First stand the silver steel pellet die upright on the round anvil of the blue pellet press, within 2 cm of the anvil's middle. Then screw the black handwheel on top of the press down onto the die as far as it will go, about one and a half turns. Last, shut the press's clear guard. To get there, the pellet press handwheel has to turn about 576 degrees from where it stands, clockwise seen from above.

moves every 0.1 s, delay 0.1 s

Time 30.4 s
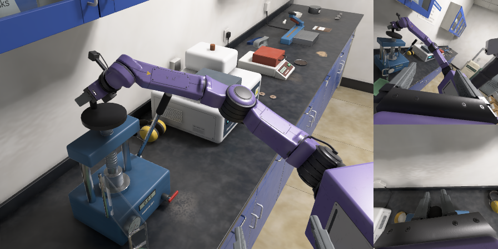C534 R416634478426560529537500593026e538626461 L532596325506514599596473498094e608605246

R502498502
R501499501
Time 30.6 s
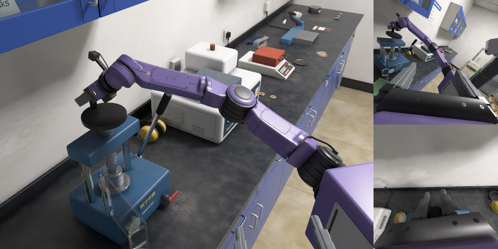C534 R416634478426560529537500593026e537626461 L532596325506514599596473498094e608605246

hold
R501500500
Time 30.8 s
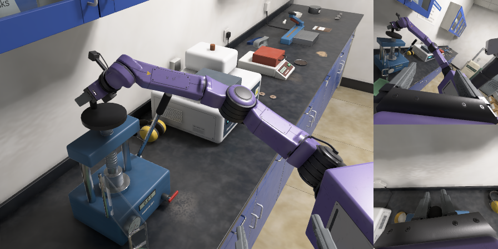C534 R416634478426560529537500593026e537626460 L533596325506514599596474498094e608605246

R501500500500499500540 L501500500
R501500500500499500540
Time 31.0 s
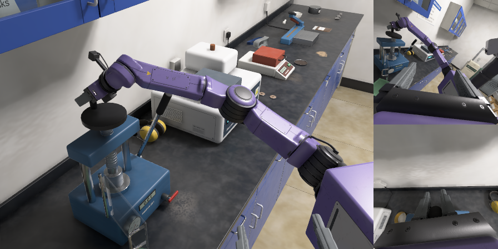C534 R416634478426560529537500593026e537626460 L533596325506514599596474498094e608605246

R501500500500499500538
hold
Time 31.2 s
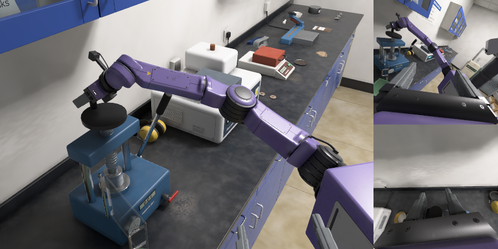C534 R416634478425560529536500593062e537626460 L533596325506514599596474498094e608605246

hold
hold
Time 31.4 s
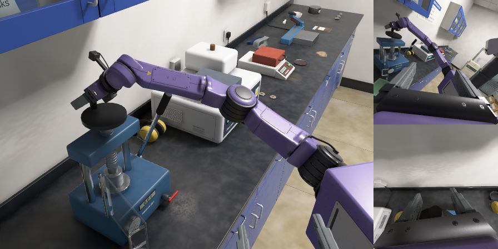C534 R416634478425560529536500593070e537626461 L533596325505514599596474498094e609605246

hold
hold
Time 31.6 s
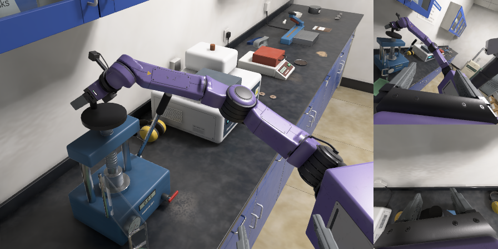C534 R416634478425560529536500593070e537626460 L533596325505514599596474498094e609605246

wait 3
R501499502
hold
hold
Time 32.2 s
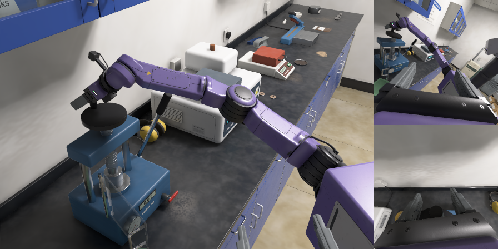C534 R416634478425560529536500593070e537626460 L533596325505514599596474498094e609605246

hold
R501500500
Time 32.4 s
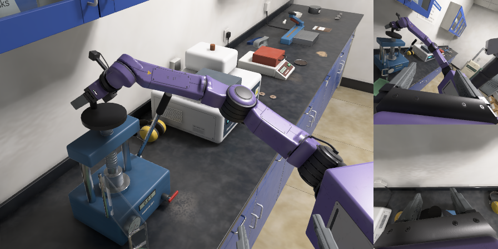C534 R416634478425560529536500593070e537626461 L533596325506514599596474498094e609605246

hold
R501499499
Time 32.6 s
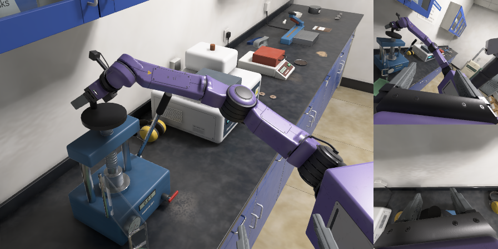C534 R416634478425560529536500593070e537626461 L533596325506514599596474498094e608605246

R507492498
R515483494
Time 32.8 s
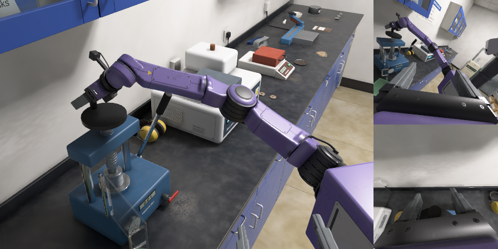C534 R416633478425560529536500593070e538626461 L533596325506514599596474498094e608605246

R525472489
R532464483
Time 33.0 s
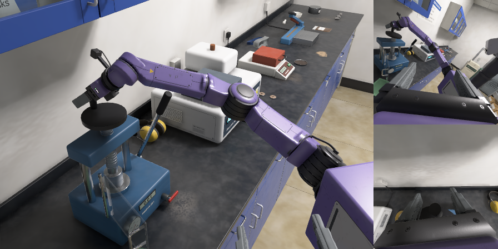C534 R420630477425560529536500593070e540624463 L533596325506514599596474498094e608605246

R534468469499500498500
R531479452498499495500
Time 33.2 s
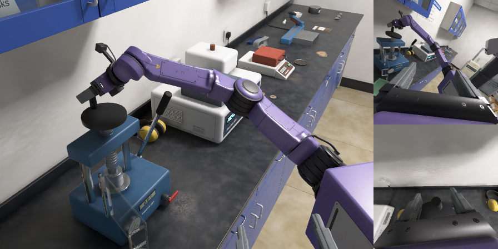C534 R425624473425560529536500593070e544622466 L533596325506514599596474498094e608605246

R526492437497499493500
R522500429497499492460
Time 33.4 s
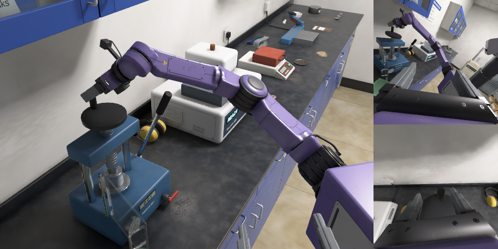C534 R429622467426562528535500594070e545621466 L533596325506514599596474498094e608605246

R520504425497499491460
R520506425497498491460
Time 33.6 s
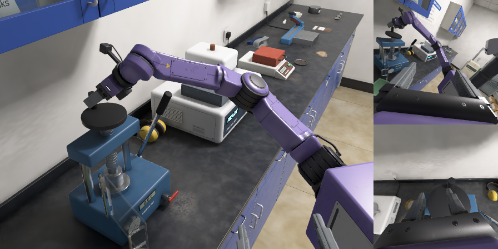C534 R433622453430566526535500594030e545617464 L533596325506514599596474498094e608605246

R520511426497498491470
R520515427497498492500
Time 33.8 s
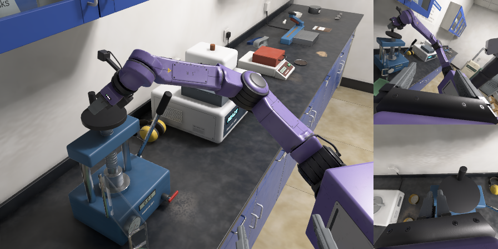C534 R436623444432569525534500594000e545616462 L533596325506514599596474498094e608605246

R519522429497499492500
R518529431498499493500
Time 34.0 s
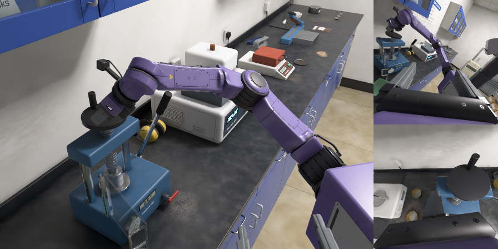C534 R440626429436573523533500594000e543613458 L533596325506514599596474498094e608605246

R517537435498499493500
R517543438498498493500
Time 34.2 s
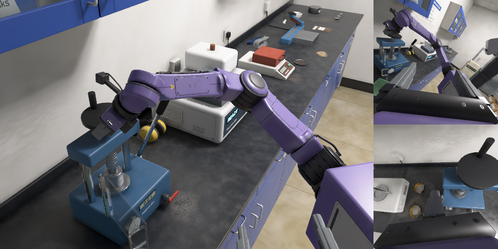C534 R442632418438576522533500594000e541612454 L533596325506514599596474498094e608605246

R516547442497498493500
R516551445497498493500
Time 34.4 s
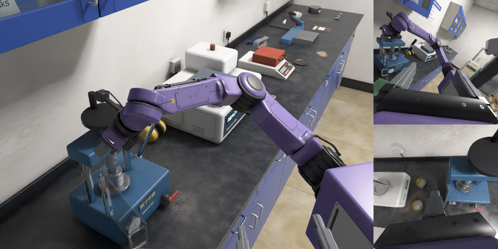C534 R444637411440578521532499595000e540612453 L533596325506514599596474498094e608605246

R514555450498499494500
R512558456498499495500
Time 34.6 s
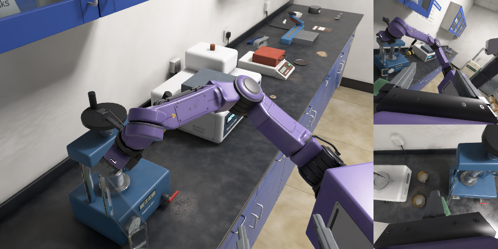C534 R448647400444581519531500595000e537614449 L533596325506514599596474498094e608605246

R509562467
R508564479
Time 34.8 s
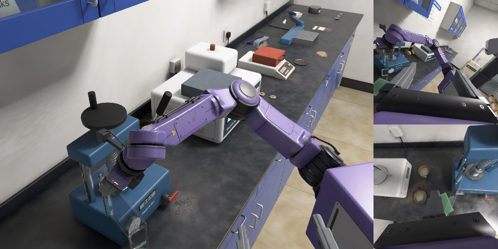C534 R449657394446582518531500595000e534617447 L533596325506514599596474498094e608605246

R512562495499499499500
R519556508499500499500
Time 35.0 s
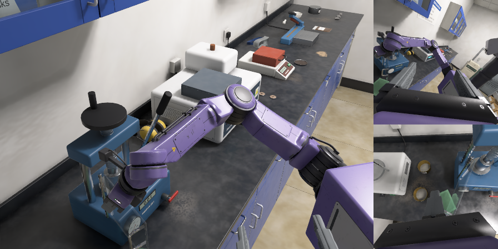C534 R450667391446582518531500595000e533620447 L533596325506514599596474498094e609605246

R531541524499500498500
R543524536499501498500
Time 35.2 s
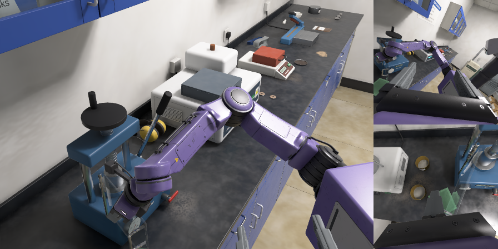C534 R453674393446582517531500595000e533621449 L533596325506514599596474498094e609605246

R549509547499502498500
R550503555499504498500
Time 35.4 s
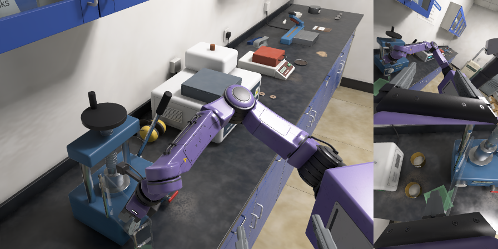C534 R462678401447583517531500595000e538624460 L533596325506514599596474498094e608605246

R544501561499505498500
R537501565500506498500
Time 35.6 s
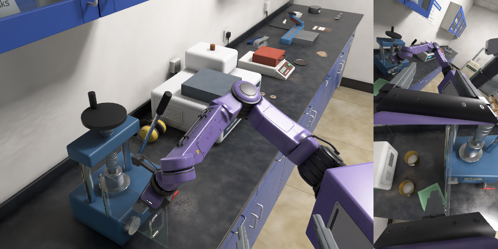C534 R469678410448584518534501594000e545626470 L533596325506514599596474498094e608605246

R526501569500506498500
R517501572501507499500
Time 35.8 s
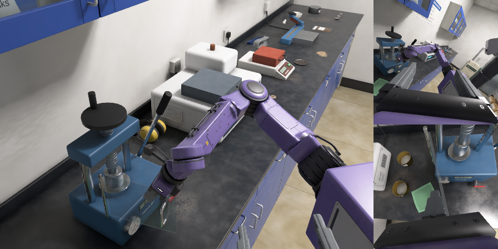C534 R473678418449584519536501593000e549629474 L533596325506514599596474498094e608605246

R506500574501507500500
R496499574501507501500
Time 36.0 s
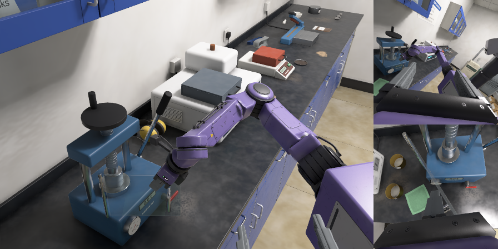C534 R476678432450584521540501592000e559638484 L533596325506514599596474498094e608605246

R486498571502505501500
R478498566502505502500
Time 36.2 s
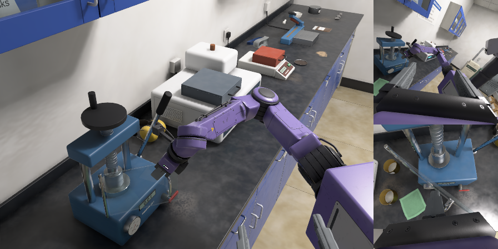C534 R475678441450584522542501591000e562641486 L533596325506514599596474498094e608605246

R474498557
R472497548502503502500
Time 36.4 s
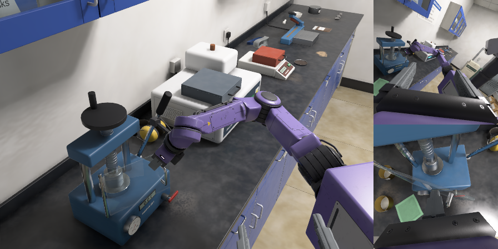C534 R471678454450583524544501590000e566647488 L533596325506514599596474498094e608605246

R474497538
R477497529502501502500
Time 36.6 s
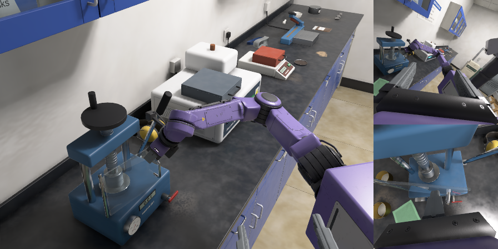C534 R466678460449582525545500589000e566646488 L533596325506514599596474498094e609605246

R484498519
hold
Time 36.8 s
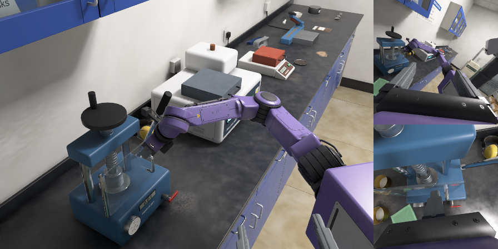C534 R464677463449582526546500589000e565646488 L533596325506514599596474498094e609605246

hold
hold
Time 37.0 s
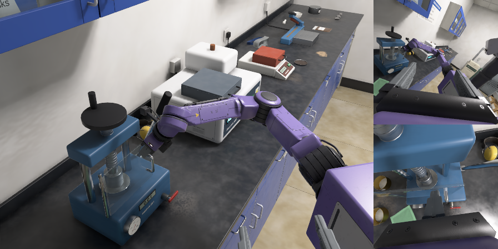C534 R463677464449582526546500589000e565646488 L534596324505514599597474498094e609605246

hold
hold
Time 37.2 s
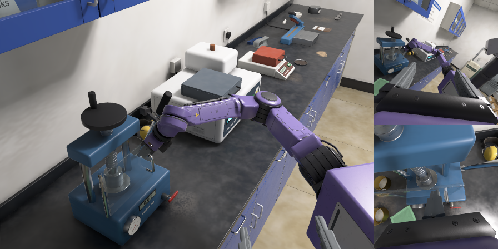C534 R463677464449582526545500589000e565645488 L534596325505514599596474498094e609605246

R503499501
R512498497501501501540
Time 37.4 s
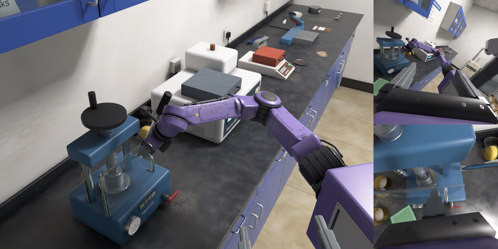C534 R463677464449582526545500589000e565646488 L534596325506514599596474498094e609605246

R524496490500501501540
R535495483500501500540
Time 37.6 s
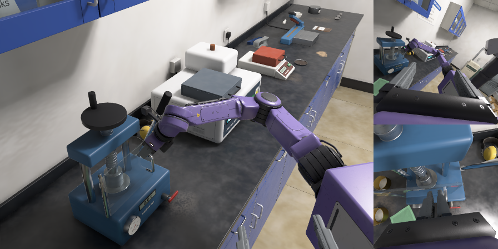C534 R466677463449582527546500589040e567648489 L533596325506514599596474498094e608605246

R540491479500500500540
R540490478500500500540
